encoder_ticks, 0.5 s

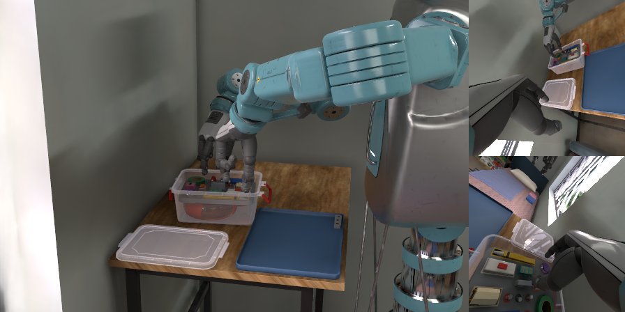R joints 44 26 -35 88 66 -73 -40, 518 -115 130, 4 7 -100, 33 94 7, 31, tips 15 15 124, 15 78 125, 6 44 73. L joints 113 72 -122 134 68 -40 25, 394 213 221, 0 0 -100, -71 71 0, 31, tips 15 -15 124, 15 -79 126, 6 -44 75. Torso joints 322. Base. Camera 192 1244 598, 19 -94 -30, -98 -20 1
2543,2344,1650,3052,2803,1219,1596,31,15,15,124,15,78,125,6,44,73,3339,2865,663,3568,2823,1591,2330,31,15,-15,124,15,-79,126,6,-44,75,322,0,0,2048

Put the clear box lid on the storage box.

2512,2295,1636,3123,2571,1252,1917,32,15,15,124,15,79,125,6,44,74,3339,2865,663,3568,2823,1591,2329,31,15,-14,124,15,-79,126,6,-43,74,322,0,0,2048
